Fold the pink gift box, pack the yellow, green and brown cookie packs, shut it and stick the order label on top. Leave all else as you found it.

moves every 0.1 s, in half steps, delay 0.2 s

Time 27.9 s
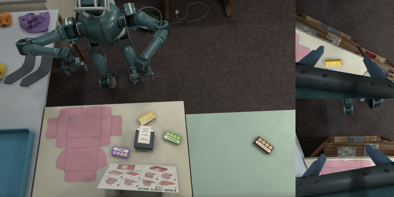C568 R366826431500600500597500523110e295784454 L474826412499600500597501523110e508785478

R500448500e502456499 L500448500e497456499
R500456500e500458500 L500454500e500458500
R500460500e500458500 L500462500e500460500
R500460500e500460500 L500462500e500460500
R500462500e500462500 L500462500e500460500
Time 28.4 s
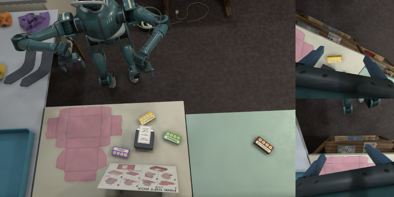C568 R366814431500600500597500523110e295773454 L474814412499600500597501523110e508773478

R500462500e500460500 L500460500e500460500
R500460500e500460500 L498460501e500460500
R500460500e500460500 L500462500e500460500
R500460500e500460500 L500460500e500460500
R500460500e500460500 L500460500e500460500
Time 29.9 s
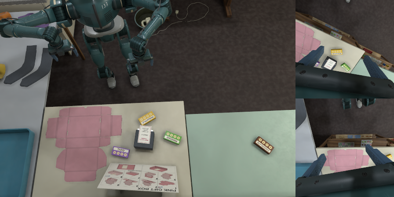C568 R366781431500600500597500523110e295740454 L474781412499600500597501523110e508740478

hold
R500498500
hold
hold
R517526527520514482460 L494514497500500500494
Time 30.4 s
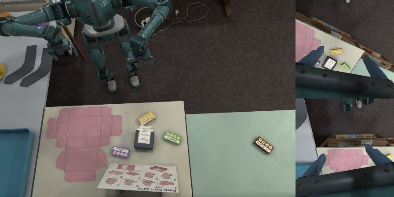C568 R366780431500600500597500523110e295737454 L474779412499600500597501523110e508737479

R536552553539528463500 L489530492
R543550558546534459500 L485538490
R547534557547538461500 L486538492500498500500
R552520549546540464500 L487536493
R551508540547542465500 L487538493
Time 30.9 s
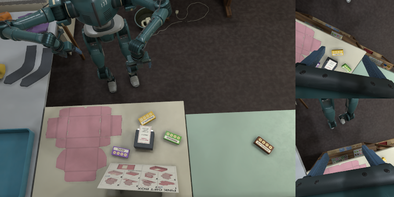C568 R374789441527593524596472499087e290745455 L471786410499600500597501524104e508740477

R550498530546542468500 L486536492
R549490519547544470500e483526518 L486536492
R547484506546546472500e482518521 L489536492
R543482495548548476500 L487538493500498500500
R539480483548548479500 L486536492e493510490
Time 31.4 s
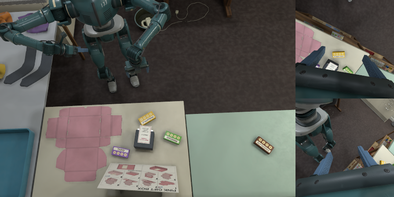C568 R388789450566563540573458446070e283755460 L468796408499600500597501524104e506744474

R535482472549546480500 L486536492e492510489
R529484461550548482500 L487536493e492512489
R524488453549550485500 L486538492
R519494447547548486500 L486536492500498500500
R514500438548548488500 L489536492
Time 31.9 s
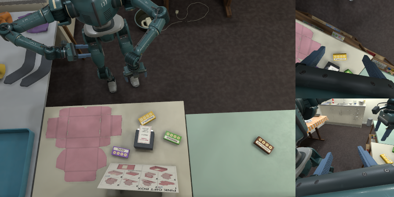C568 R398784442591532525531484406070e281759464 L464806406499600500597501525104e504748471

R508506432549550489500 L488536491
R502514428550550491500 L486536492
R497524427551548493500 L487536493
R493532424550548496500 L486536492
R488542423549550498500 L486536492499498498500
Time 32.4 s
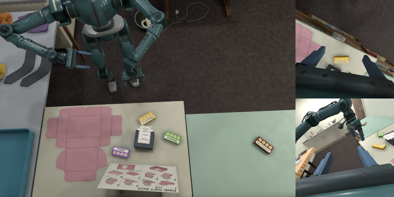C568 R400786426598519494489525404070e280763465 L461816404499600500596501526104e501753467

R484550424549550498500 L487538493
R481558428550550500500 L486536492e485516490
R477566433551550502500 L488536491e486516492
R474570439549552503500 L486536492e486518492
R474574448548552504500 L487538493e483514489
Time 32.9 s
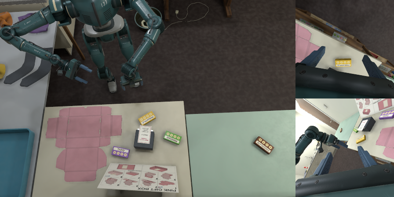C568 R396801404585530457449568447070e283762460 L456827402500600500596500527104e497758464

R476578456549550506500 L487536493500498500500e483518489
R477582462549550507500 L486536492e484524491
R481582474549550510500 L486538492e485524490
R486584487549550510500e549500453 L488536491e482520487
R493580499550550512500 L486536492
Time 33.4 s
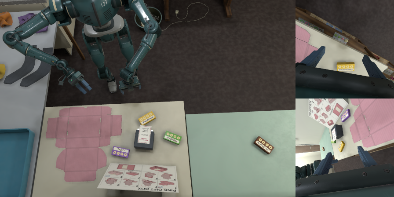C568 R388822391557558442435575511070e291760450 L453837399500600500596500528104e493763461

R502578512551548513500 L487536493500498500500
R515572528551548513500 L489536492
R527564545552546515500 L486536492
R541552562552542517500 L486536492
R553540576553538519500 L486536492
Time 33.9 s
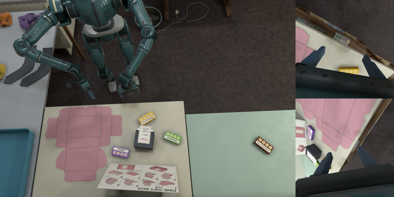C568 R389843395523588458447547571070e309760436 L449848397500600500596500529104e487770459

R560526586551532518500 L486536492
R559514584544524515500 L487534493
R536506553527514508500 L494520497
R511500517510504501500 L497506499
hold
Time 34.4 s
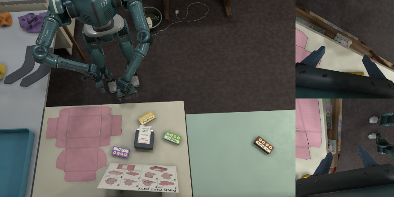C568 R404851415500600498469502595070e334765427 L446857395500600501596500529104e480777458

L500500500500498500500
R500500500500500500500
hold
B501500499
B507496493
B517488483
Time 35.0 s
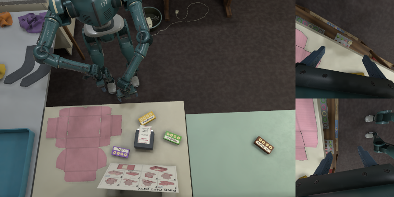C568 R404851416500600500470500595070e335765427 L445857395500600500595500530104e480778457

B529480471
B538474461
B545469455
B548467452
B547467452
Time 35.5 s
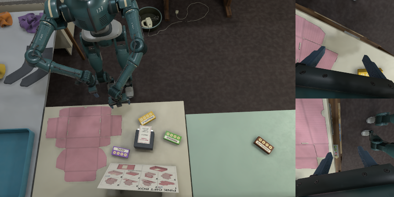C568 R390851403500600500478500598070e322765420 L429857379499600500598501522104e469777438

B543470455
B536474462
L501498502 B527481472
B515490484
hold
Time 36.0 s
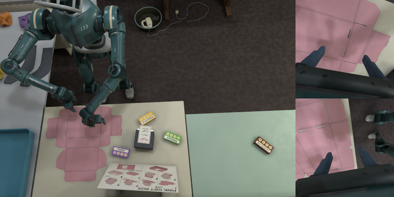C568 R356851379500600500495500600070e292765407 L391858348500600501600500505104e440777400

hold
hold
hold
hold
hold
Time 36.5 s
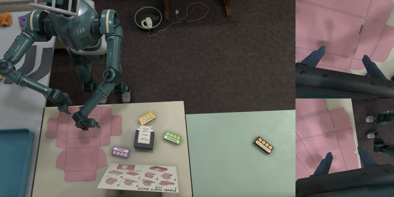C568 R351851377500600500498500600070e287765406 L385857345500600500600500502104e435777395

hold
R491542496 L486528492484500500500
R484586491 L474556485468498499500
R484602491 L476570490462498498500
R490594494e520550498 L488566495465500499500
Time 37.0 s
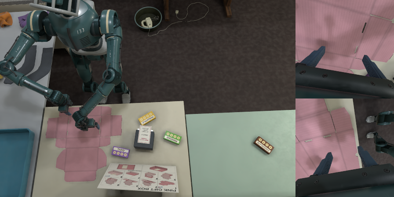C568 R349858376500600500498500600070e288767406 L382862343500600492600500503104e434778395

R496562500 L496546500479500500500
R498530501 L500524500
R500516500500500500500 L500516500
R500514500 L500514500
R499510498 L501514502
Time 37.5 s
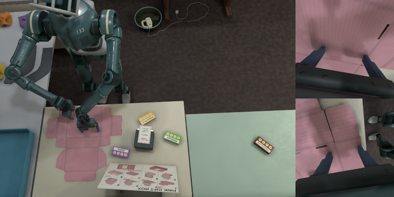C568 R347875375500600500498500600070e291779406 L380874342501596472600500504104e433784396

L501514502
hold
hold
R492508532 L493512533e504492498
R483506566 L483510566e509482495
R477506583 L478510589
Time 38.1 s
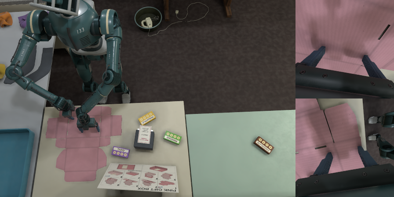C568 R347875376500600500498500600070e292780406 L380874343500596471600501504104e433785396

R478506580 L480510584
R487506548 L488510554
hold
R498506505
hold
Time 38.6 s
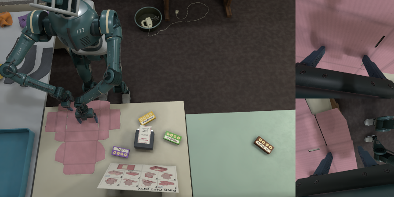C568 R343876392500600499498501600070e283778410 L375874359500596471600501504104e435781395

R498504505500500500500 L502510508505502497500
R498506505488500500500 L503518505517502498500
R499506503472502499500e493500504 L503524505533502498500
R498504492466502500500 L502532504538502500500
R500502479466500500500 L503536505536502499500
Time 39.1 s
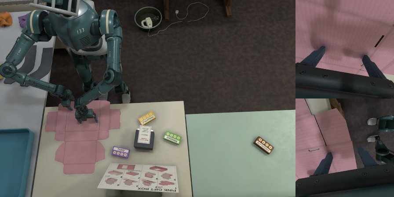C568 R343876392500600491498509600070e282778410 L375874359500598479600501504104e435781396

R501500472478500498500 L503536505522502499500
R502494470
R502482478
R501468481
R501460481
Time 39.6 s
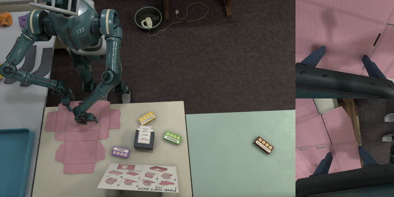C568 R343876389501596472498528596072e281780411 L375875359499600499600501504104e431786397

R502458478
R502458474
R502460470
R503462460
R503466451497500499500
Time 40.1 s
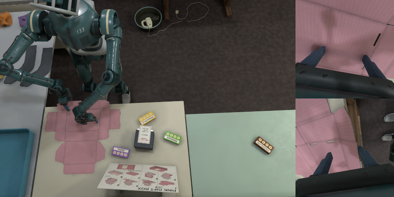C568 R343866385500596471498529596071e279774411 L375875359499600499600501504104e431786397

R502472442493500499500e508476493
R502482437488500500500
R500498436487500500500
R500510436486500499500
R499522444487500500500
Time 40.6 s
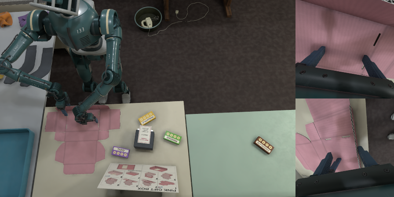C568 R343859373501594466498534594071e280768410 L375875359499600499600501504104e431786397

R499528453489500501500
R500536462
R499540469497500499500
R498532480
L501534506504502498500
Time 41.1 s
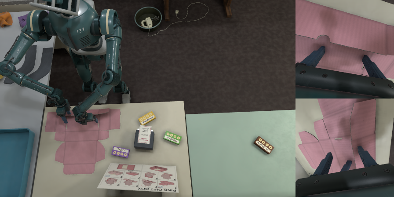C568 R344863362501591459498541591070e284773408 L375875359499600499600501504104e431786397

hold
hold
R498522488
hold
hold
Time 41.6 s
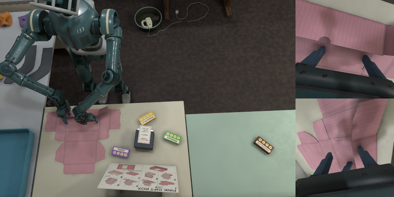C568 R344865361501591459498541591070e285774408 L375875359499600499600501504104e431786397

hold
hold
hold
hold
R498516492
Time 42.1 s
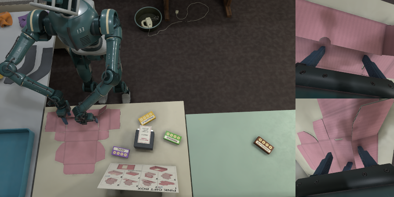C568 R344865361501591459498541591070e285774408 L375875359499600499600501504104e431786397

hold
hold
hold
hold
hold
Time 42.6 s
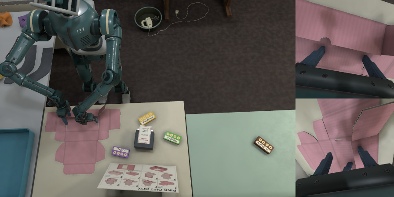C568 R344865361501591458498542591070e285774408 L375875359499600499600501504104e431786397

hold
hold
hold
hold
hold
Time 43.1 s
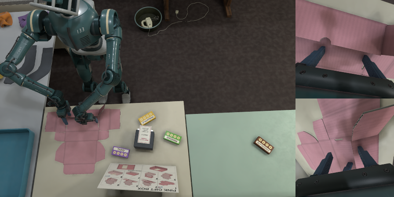C568 R344865361501591458498542591070e285774408 L375875359499600499600501504104e431786397

hold
hold
R497492511512500500500
R497472531523500501500e493460499
R498474551528500501500
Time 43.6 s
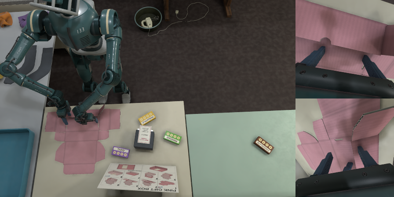C568 R344865361501591459498541591069e285774408 L375875359499600499600501504104e431786397

R497488565529500498500
R486514571524498494500
R470534566515498490500
R448540551511498487500
R429534529508500486500
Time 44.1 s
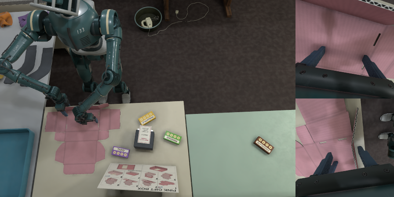C568 R341863378503598481498519598070e280769410 L375875359499600499600501504104e431786397

R426528490508514489500e453504539
R436522457506530490500e474500523
R452512442504536491500
R468508445505536493500
R484504454503530494500
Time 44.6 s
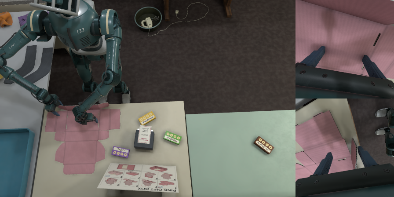C568 R324870378512598486514512598070e267772420 L375875359499600499600501504104e431786397

R494504464502524495500
R499504469502520495500
R503504471503518496500
R510504472503518496500
R513506474503518496500
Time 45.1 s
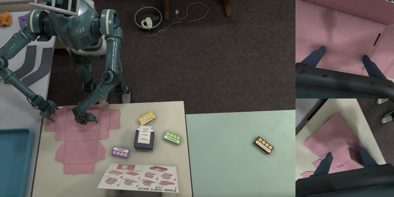C568 R321870368514598485539508592070e268774420 L375875359499600499600501504104e431786397

R515506478504520495500
R518504479503520494500
R524504485502518495500
R527506492503518496500
R527506495504520495500e517498486
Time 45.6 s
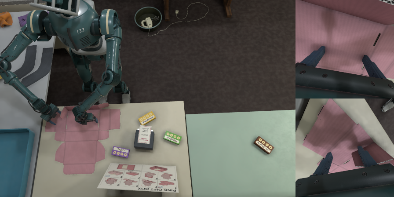C568 R325871363516598485555504583070e272776417 L375875359499600499600501504104e431786397

R528506496503520494500
R527504504503520494500
R527504512503518494500
R529504516504518495500
R527506517504520495500
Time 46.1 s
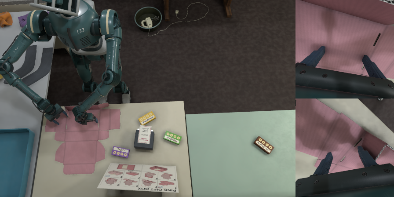C568 R333871363517597484570499572070e275777414 L375875359499600499600501504104e431786397

R520506521504520495500
R514506522504518495500
R511506524504518495500
R511506524503520494500
R506506515503520494500
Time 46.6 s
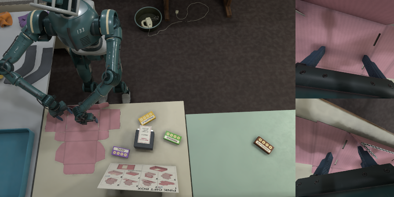C568 R338871369518597484580495559070e276777414 L375875359499600499600501504104e431786397

R499506507506518494500
R499506507506518494500
R499502498504518495491
R495494462504520498500e510496493
R486486419502524499500e525492479
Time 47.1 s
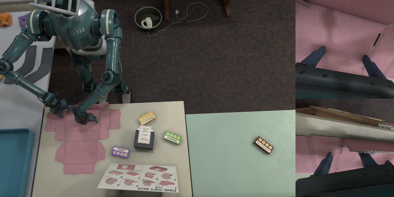C568 R339872373520596483590488541070e273779416 L375875359499600499600501504104e431786397

R478486401500524500500
R470492403499524503500
R460498406499526503500
R454506407499526503500
R448514412499524503500
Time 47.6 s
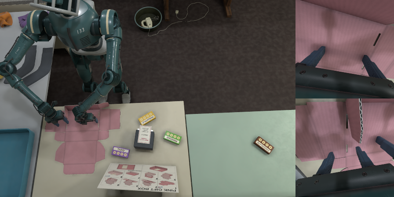C568 R334869352516597479597488520060e279779412 L375875359499600499600501504104e431786397

R446520422499522503500
R465526453500514500500
R489528483e519512497
R498524496
R498520496499500503500
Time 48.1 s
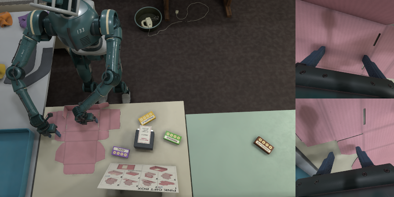C568 R323872334511597477599489502060e289786408 L375875359499600499600501504104e431786397

hold
R499508498500500500500
hold
hold
R514508497
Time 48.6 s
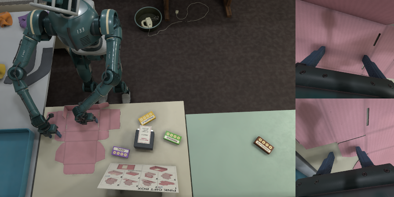C568 R323875334510596476599490502060e291787408 L375875359499600499600501504104e431786397

R529506495
R538504495
R532504496
R519498497
R517490498
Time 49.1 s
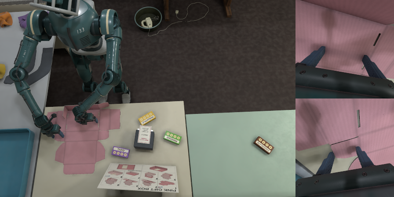C568 R327875333510597476599490502061e293787407 L375875359499600499600501504104e431786397

R520476498
R524464498
R536456499
R546454498502498495484
R554460498e510472490
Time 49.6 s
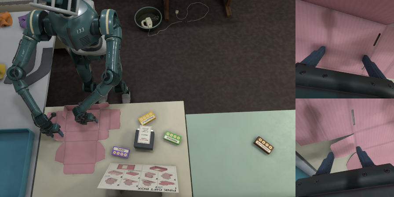C568 R329868333508597476600492501062e292783406 L375875359499600499600501504104e431786397

R561472499501498493478
R564494500
R560512497
R555528497
R551542497
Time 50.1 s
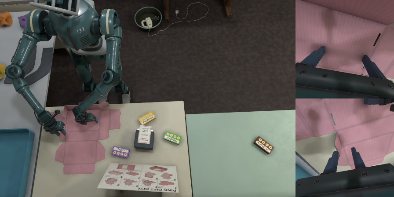C568 R341857334509597476600491502037e295776404 L375875359499600499600501504104e431786397

R541554496
R525562496
R523550497
R517538498500500500500
R509524495
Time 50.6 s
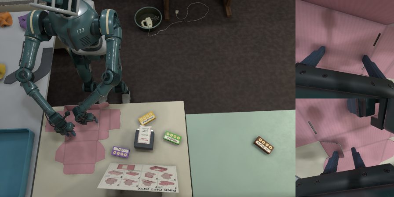C568 R354867334511597476599489502036e306783402 L375875359499600499600501504104e431786397

hold
hold
hold
hold
hold
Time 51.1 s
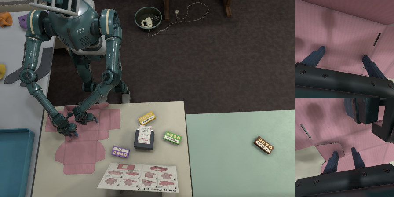C568 R356870334511597476599490502037e310786403 L375875359499600499600501504104e431786397

R500506496
R499508494
hold
hold
hold
R499488494 L510502510501502497460
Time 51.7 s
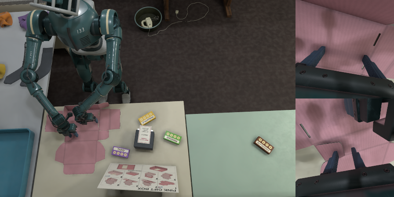C568 R356870334511597476599490502036e310787403 L375875359499600499600501504104e431786397

R496474493e490474494 L518470517502502499460e535466490
R481476503 L531442528499500503460e565444490
R470490521501500502540 L544430542495500507460e586438494
R476504545509500504540 L547434549495500507460
R495510566517498507540 L547440552496500509460
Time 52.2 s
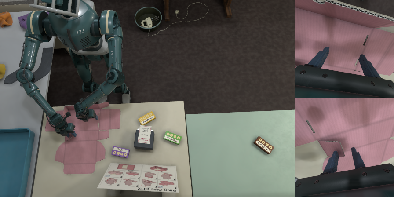C568 R353866334510597476599490502036e307783402 L380866364498600498600502504079e439780395

R505514577521498509540 L547450561496500509460
R510518577521500509540 L545462571496500509460
R514526572521500509540e512504498 L540480578496500509460
R517532566521498509540e523510497 L535498581495498507461
R513534541515498506540 L525526575495498507500
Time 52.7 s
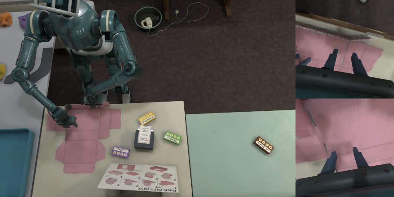C568 R352869350504599490600496501045e301781403 L392853378490599493599510503039e464767400

R503536514505500502540 L513554561494500510500
R500534500500500500532 L497574536494500510500
R497536499500500500500 L490582510495500507500e489556501
R490538499 L511562483e497530504
L535530460e520500512
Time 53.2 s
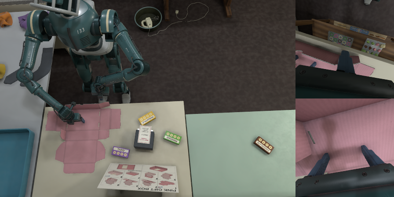C568 R356875359499600499600501502093e306784403 L397864396481597486598520503000e475774406

L538512445e518486508
L526504438e504484500
L506502435e491488491
L491502434e475494484
R481538499 L473502437500500500500
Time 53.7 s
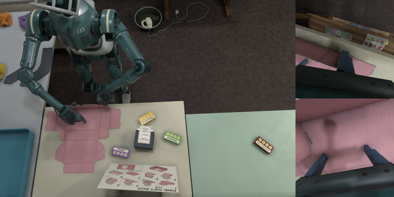C568 R357875359499600500600501502102e307784402 L404871384480597485598521503000e476776407

L456500444
L445500462
L441502475
L441504491
L440502507e455502484
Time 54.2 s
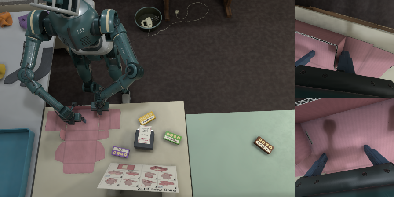C568 R357875359499600500600501502102e307784402 L396870372480597486598521503000e466776401

L445502525
L454502536
L472502524
L491502500500500500540
L505498459499500498540
